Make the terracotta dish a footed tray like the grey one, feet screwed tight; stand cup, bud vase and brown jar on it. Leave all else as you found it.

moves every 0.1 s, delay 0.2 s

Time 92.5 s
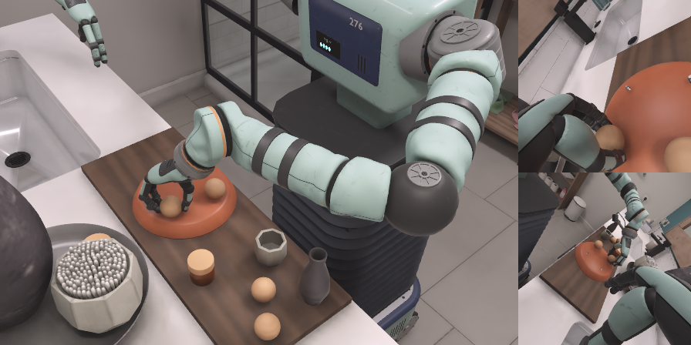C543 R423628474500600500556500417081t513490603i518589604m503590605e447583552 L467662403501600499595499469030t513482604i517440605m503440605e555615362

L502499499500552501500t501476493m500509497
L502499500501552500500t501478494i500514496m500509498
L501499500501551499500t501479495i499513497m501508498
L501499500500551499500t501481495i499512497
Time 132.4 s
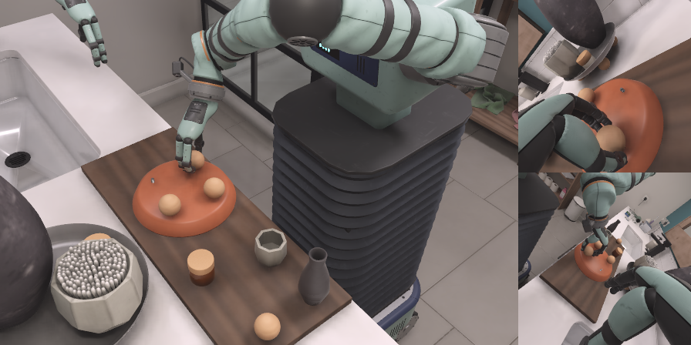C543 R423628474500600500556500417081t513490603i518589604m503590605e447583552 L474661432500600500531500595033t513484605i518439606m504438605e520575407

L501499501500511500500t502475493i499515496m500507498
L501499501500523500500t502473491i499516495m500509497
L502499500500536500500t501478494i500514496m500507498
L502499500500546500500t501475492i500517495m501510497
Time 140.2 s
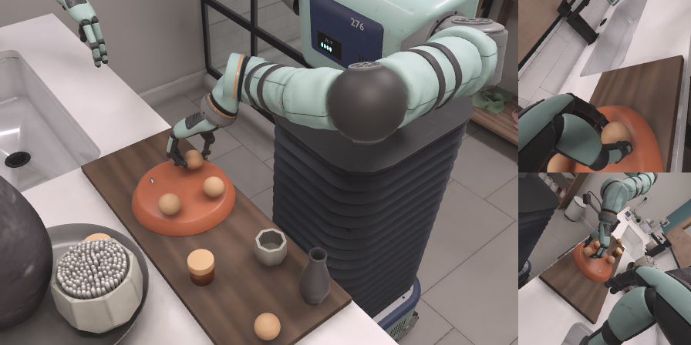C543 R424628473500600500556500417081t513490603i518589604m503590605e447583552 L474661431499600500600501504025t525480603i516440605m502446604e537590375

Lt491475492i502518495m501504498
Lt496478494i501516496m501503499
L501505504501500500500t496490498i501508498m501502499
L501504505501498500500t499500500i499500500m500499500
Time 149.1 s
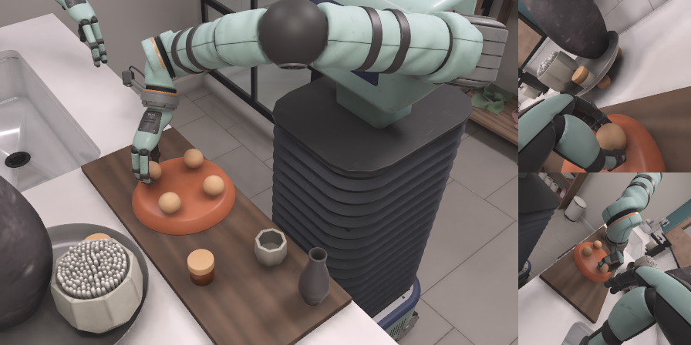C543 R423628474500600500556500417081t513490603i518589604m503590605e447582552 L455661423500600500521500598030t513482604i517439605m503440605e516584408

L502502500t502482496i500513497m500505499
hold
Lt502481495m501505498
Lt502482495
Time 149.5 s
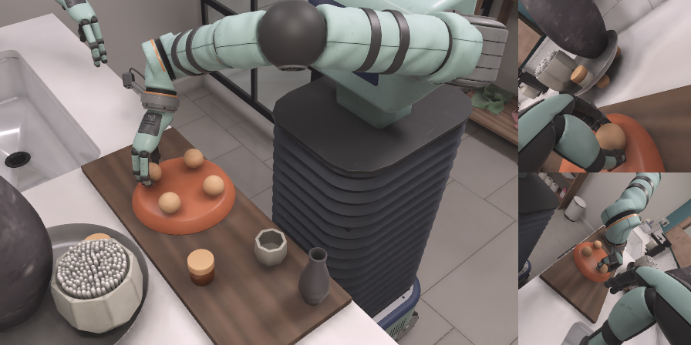C543 R423628474500600500556500417081t513490603i518589604m503590605e447582552 L455661423500600500521501598030t513482604i518439605m503440605e516585408

Lt502482496
hold
L501500500500507500500t502480495i499514497m500506499
L501500500500518500500
L501501500501531500500
L501501500501543500500t502482495
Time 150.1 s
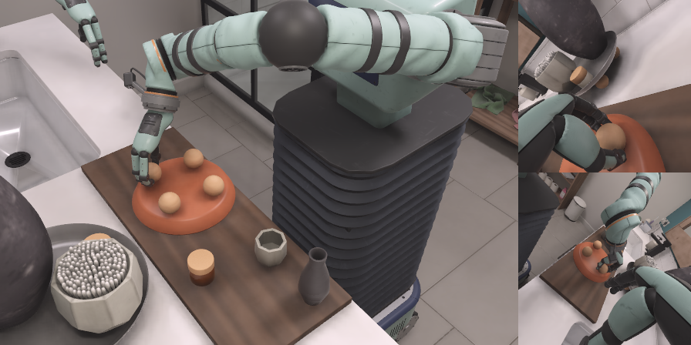C543 R423628474500600500556500417081t513490603i518589604m503590605e447582552 L455661423500600499529501596030t513482604i518439605m503440605e517585404

L501501500500549500500
L501501500500551500500t502484496i500512497m500505499
L501501501500552500500m500504499
L501501501500552500500i500511497
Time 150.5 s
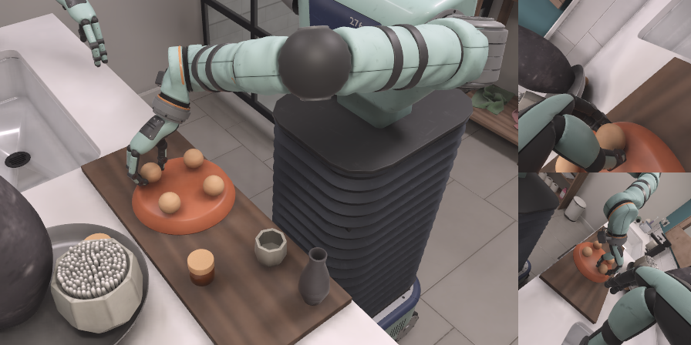C543 R424628473500600500556500417081t513490603i518589604m503590605e447583552 L455661423500600500581500558030t513482604i517439605m503440605e526590386

L502501501500551500500m501504499
L502501501501549500500t502482496i500512497
L501501500501548500500t502480495i499514497m501505499
L501501501501547501500t503478494i499515496m500506498
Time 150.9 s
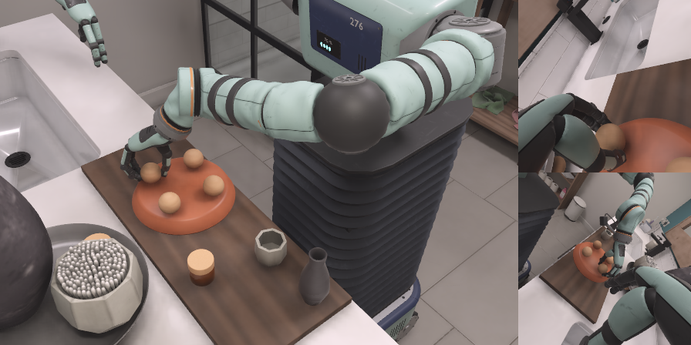C543 R423628473500600500556500417081t513490603i518589604m503590605e447583552 L456661423501600499599499485030t513482604i518439605m503440605e535597375

L501501501501547500500
L501501501500549500500
L501501501501551500500
L501500501501552500500t501479495i500513497m501504499
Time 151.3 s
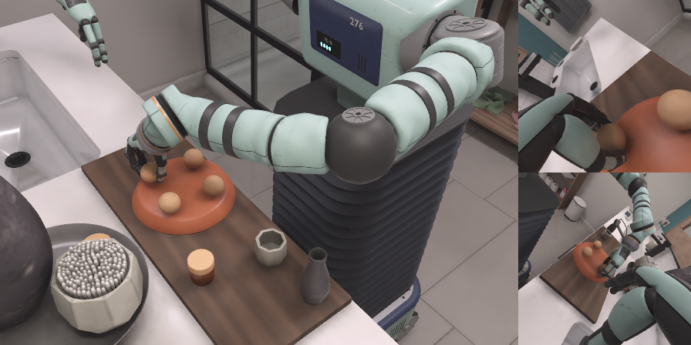C543 R424628474500600500556500417081t513490603i518589604m503590605e447583552 L456661423501600499565499424030t513483604i517440605m503441605e534609376

L501500501501550500500t501485497i500509498m501503499e468514543
L502500501500542500500t500496500i500503500m500501500e472514544
L502500501500530501500t499500500i499500500m499500500
L503500501500516500500t499501500i500499500m499498500e489505523
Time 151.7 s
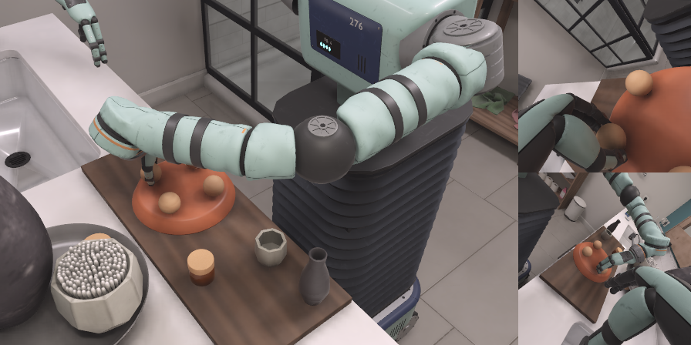C543 R423628474500600500556500417081t513490603i518589604m503590605e447583552 L455661423500600500496500400030t514483604i518440605m503441605e522617391

L504499500500501500500t499501500i500498500m500497500
L503499500500480500500t499501500i500497500m500497500
L502499501500461500500t500505499i500494500m500493500
L502498500500451500500t500507499i500493500m500492500
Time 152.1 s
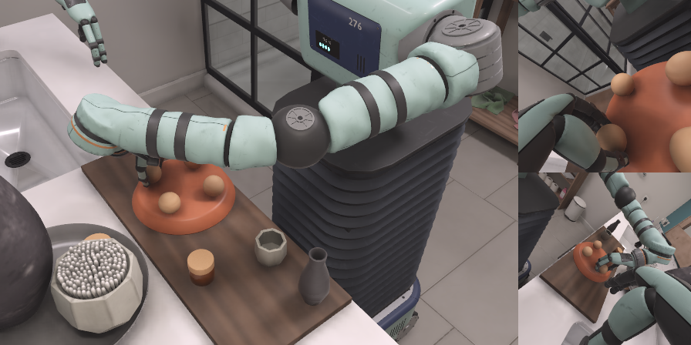C543 R423628474500600500556500417081t513490603i518589604m503590605e447583552 L456662423500600500489500401036t513486605i517437605m503438605e522619392

L502498500500448501500m501494500
L502498501501447501500t499502500m501497500
L501498501501447501500
L500498501501447501500
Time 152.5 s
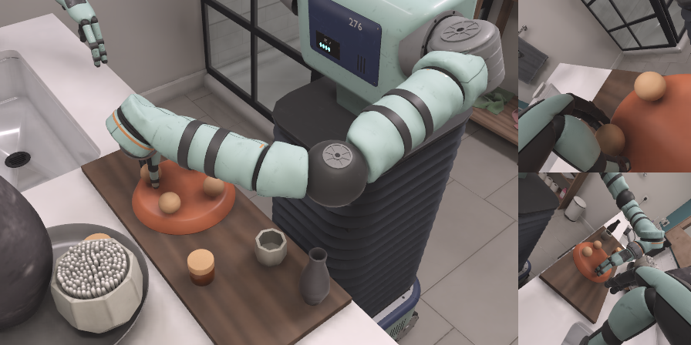C543 R423628473500600500556500417081t513490603i518589604m503590605e448583552 L456662423500600499562499421049t513493604i517431605m503431605e535620376

L501498501501447501500
L501498500501447501500
L500498499500446500500
L500498499500446500500
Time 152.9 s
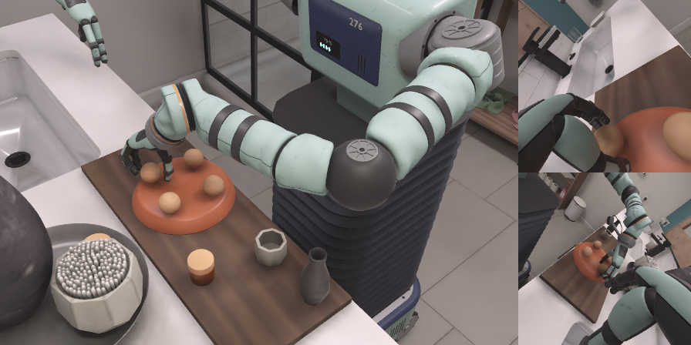C543 R423628474500600500556500417081t513490603i518589604m503590605e447583552 L456662424500600499598499480049t513492604i517430605m503431605e536612374

L500498499500447501500
L500498500500447501500
L501498499499447500500t500498500
L501498499499449499500t500492500i500504500m500502500
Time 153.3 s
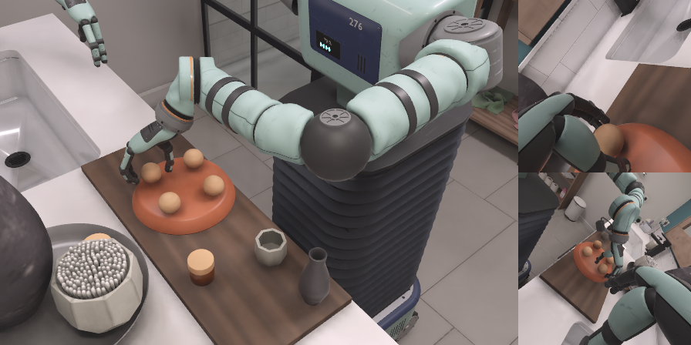C543 R423628474500600500556500417081t513490603i518589604m503590605e447583552 L455662423500600501582500557049t513492604i517430605m503431605e525606385

L501497499500456499500t500497500i500502500
L502497500500475500500t500492500i500505500m500503500
Lt500502500i501500500m500501500
Lt500502500i500499500
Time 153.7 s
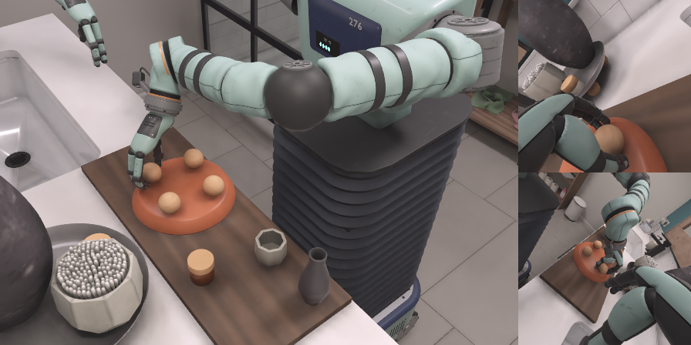C543 R423628474500600500556500417081t513490603i518589604m503590605e447583552 L455661423500600501527500596042t513487604i517433605m503432605e517599399

Li500498500
hold
Lt500499500i500501500
L501498500t500495500i500505500m500504500
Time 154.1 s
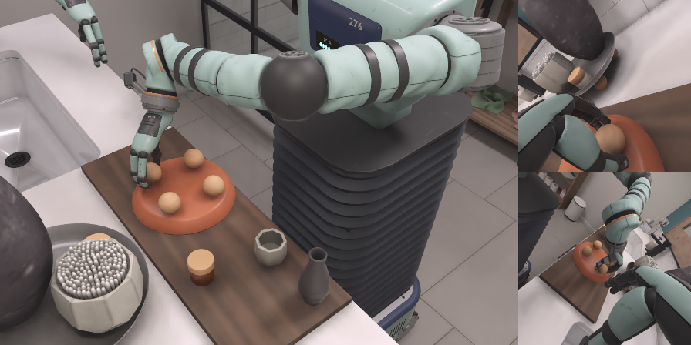C543 R423628473500600500556500417081t513490603i518589604m503590605e447583552 L455661423500600500525500597043t513488604i518433605m504433605e517599399

L501497499
Lt500495500i500505500m500504500
Lt500496500i500505500m500504500
Lt500501500i500505500m500504500
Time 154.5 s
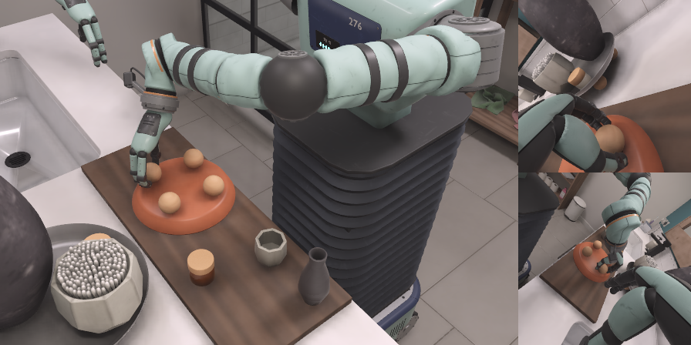C543 R423628474500600500556500417081t513490603i518589604m503590605e447583552 L455661423500600500525500597036t513485604i518437605m504436605e517599399

L502499500t500501500i500501500m500499500
L502499500500507500500t501486497i500508498m500503499
L502499501500519500500t502472492i499516495m500507498
L502499501500532500500t502470490i499519494m500509497
L502499500500543500500t502473491m500509497
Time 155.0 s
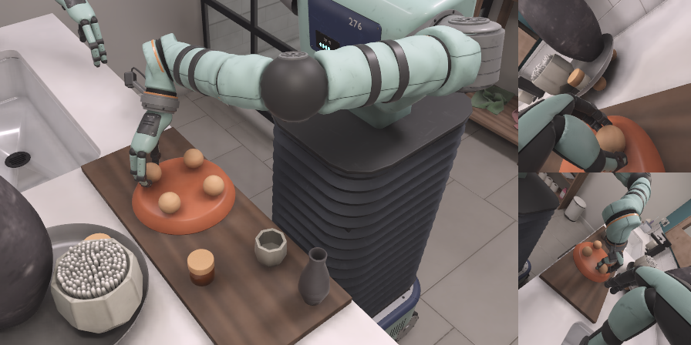C543 R423628474500600500556500417081t513490603i518589604m503590605e447583552 L455661423500600500533500594031t513483604i518440605m503438605e519600396

L502499500500549500500t502470489i500521493m501510497
L502499500500551500500e527519466
L502499500500552500500t502471489
L502499500500552500500t502473491i499518494m500509497
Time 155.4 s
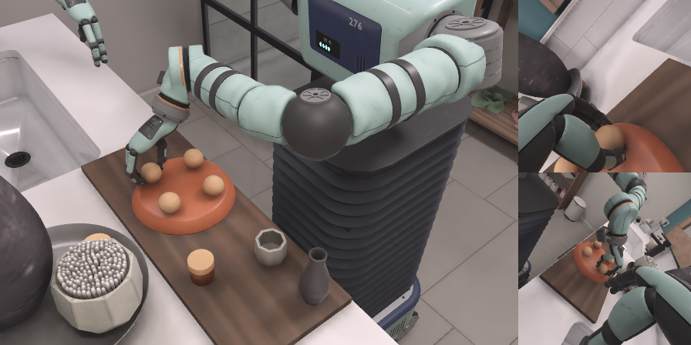C543 R423628473500600500556500417081t513490603i518589604m503590605e447583552 L455661423500600500589500546029t513481604i518441605m504439605e529608381

L502499500501551500500t502476492i498516495m500508498
L502499500501551500500t501478493i499514496m500507498
L502499500501551500500t501480494i499513496
L501499500501551500500t501481495m500506499
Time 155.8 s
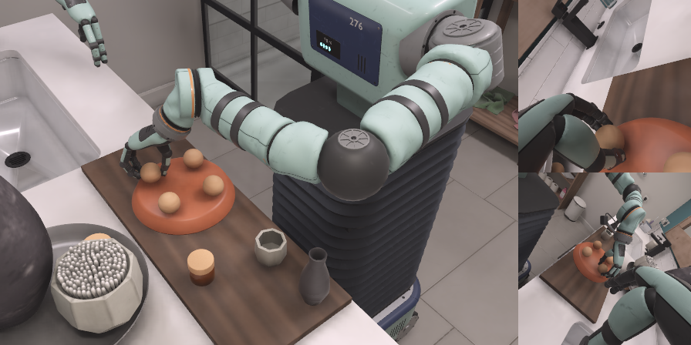C543 R423628474500600500556500417081t513490603i518589604m503590605e447583552 L456661424501600499598499479029t513482604i518440605m503439605e537614373

L501499500501551500500t501482495
L502499500501551500500t500481495i499512497
L502499500501552500500
L502499500500552500500t500479494i500514496m501506498
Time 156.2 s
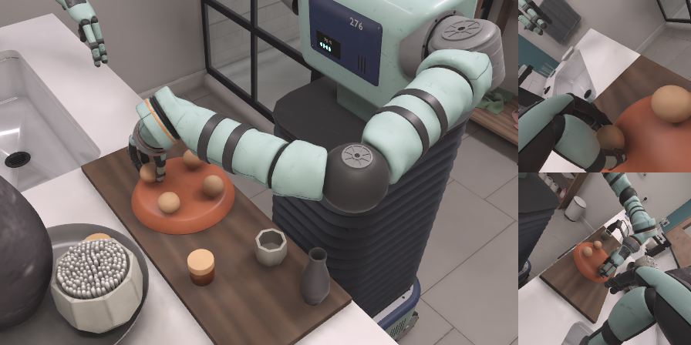C543 R423628474500600500556500417081t513490603i518589604m503590605e447583552 L456661423500600499555499416030t514482604i518441605m503439605e533620378

L501499501500546500500t500490498i500507499m500503499
L501499501500536500500t500501500i499500500m499500500
L502498501500522500500i499499500m500499500
L502498501499509499500t499501500i500498500m500498500
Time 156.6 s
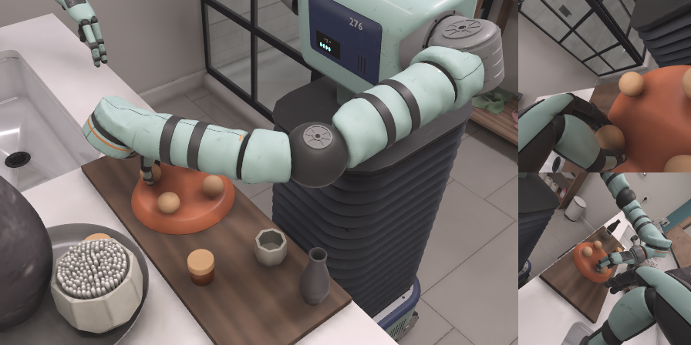C543 R423628474500600500556500417081t513490603i518589604m503590605e447583552 L456661423499600500486500401030t514483604i518440605m503439605e521618394

L502498500499490499500t499501500i500498500m500497500
L502498500500469500500t499502500i500497500m500496500
L502498500500455500500t499507500i500492500m500492500
L502498500500448500500m500494500
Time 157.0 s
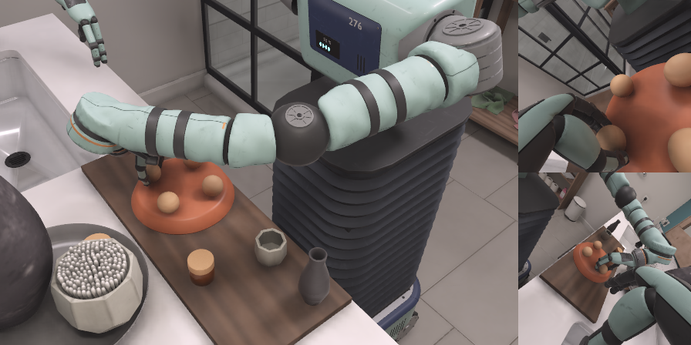C543 R423628474500600500556500417081t513490603i518589604m503590605e447582552 L456661423500600499486499401036t514486604i517438605m503437605e523619390

L502498501501446501500t499504500e529496466
L501499501501446501500m501499500
L501499501501447500500
L501498501501447501500
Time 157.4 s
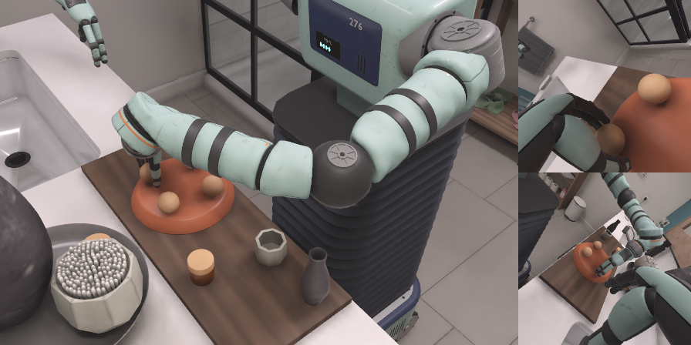C543 R423628473500600500556500417081t513490603i518589604m503590605e448582552 L456661423500600499568499427048t513491604i517431605m503430605e536617375

L501498500500446501500
L500498500501446500500
L500498500501446501500
L500498499500446501500
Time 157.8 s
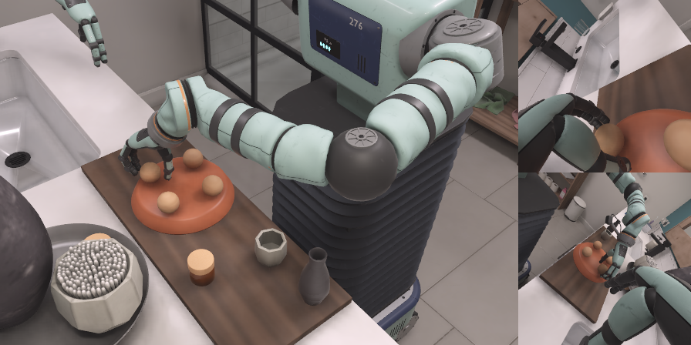C543 R423628474500600500556500417081t513490603i518589604m503590605e447582552 L456662424501600500600499499049t513492604i517430605m504430605e535608375

L500497499499446500500
L500497499499446500500t500499500i500501500
L501498499499448500500t500496500i500502500m500501500
L502498499499451499500t500489499i500507500m500503500
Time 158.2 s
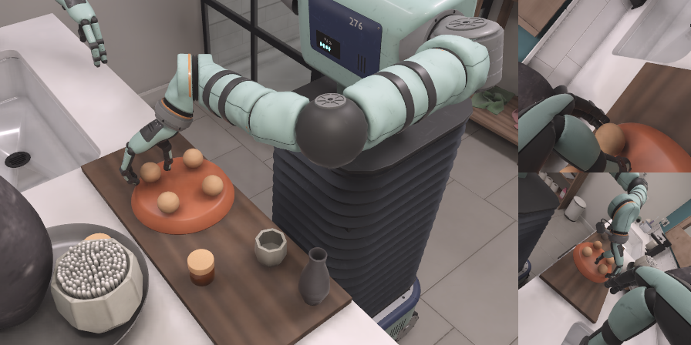C543 R423628474500600500556500417081t513490603i518589604m503590605e447582552 L455661423500600501576500565049t513492604i517430605m504430605e524601388

L502497500499465499500t500496500i500503500m500501500
L502497500499484500500t500502500i500499500m500501500
hold
hold
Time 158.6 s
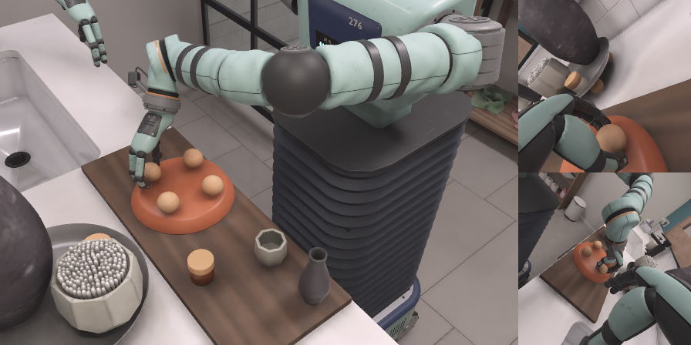C543 R423628474500600500556500417081t513490603i518589604m503590605e447582552 L455661423499600500525500597040t513486604i517435605m504432605e517596400

hold
hold
L500498502t500497500i500503500m500503500
Lt500495500i500505500m500509500
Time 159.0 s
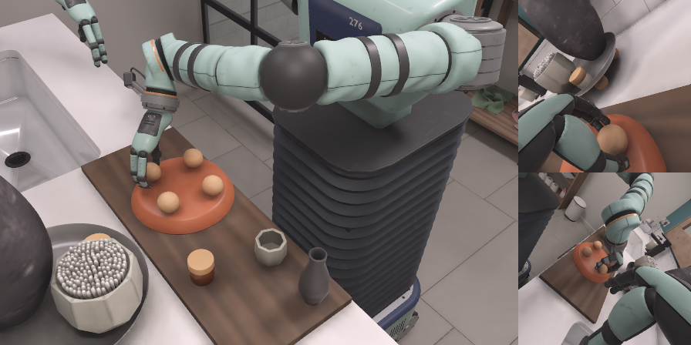C543 R423628473500600500556500417081t513490603i518589604m503590605e447582552 L455661423500600500524501597044t513489604i517432605m504432605e517596401

L501499501m500505500
Lt500496500i500505500m500505500
Lt500496500i500505500m500499500
L501499500500502500500
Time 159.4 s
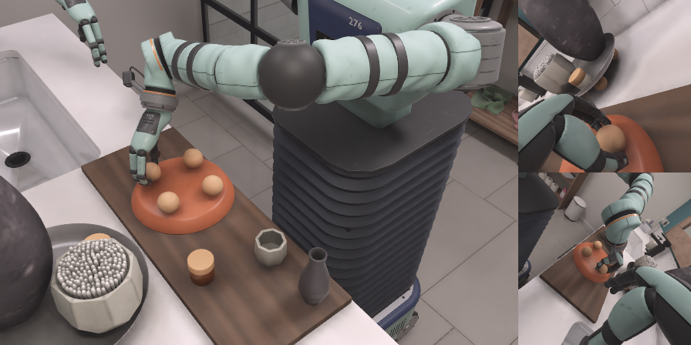C543 R423628474500600500556500417081t513490603i518589604m503590605e447582552 L455661423500600500524501597034t513485604i517437605m504438605e517596401

L501499500500512500500t500494499m500502499
L502499500500524500500t501481495i500512497m500508498
L502499500501537500500t501476493i500516496m500509498
L502499500501547500500
